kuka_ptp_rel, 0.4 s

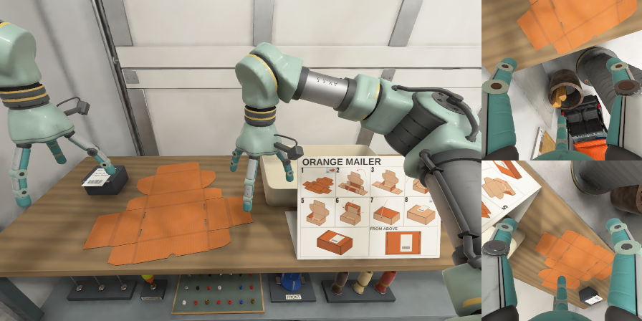R joints 107 32 -85 97 -120 128 112, 488 -144 1115, 0 0 -100, 0 100 0, 142, tips 0 -82 147, 71 41 147, -71 41 147. L joints 120 36 -105 76 -109 122 -93, 549 255 1157, 0 0 -100, 0 -100 0, 142, tips 0 82 147, 71 -41 147, -71 -41 147. Torso joints 367. Base. Head -13 32. Camera 113 -19 1423, 82 -19 -54, -22 -97 0

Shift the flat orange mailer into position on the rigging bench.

R: PTP_REL {A1 0.11, A2 0.14, A3 0.22, A4 0.64, A5 0.04, A6 0.13, A7 0.46}
L: PTP_REL {A1 0.25, A2 0.40, A3 0.15, A4 0.81, A5 -0.01, A6 0.04, A7 0.43}
SET_base({forward 84.5, left 18.7, turn_left -2.60})
